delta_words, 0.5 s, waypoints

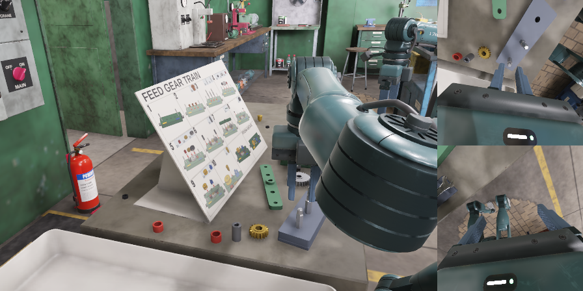R 478 286 941, 0 100 0, 61 0 79, 110. L 142 319 526, 0 100 0, 98 0 -19, 24. Base. Camera 1274, -1 39 92, 100 2 0

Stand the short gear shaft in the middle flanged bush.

R right 0 L left 1 down 48 near 2 tipaway 0 B500500500
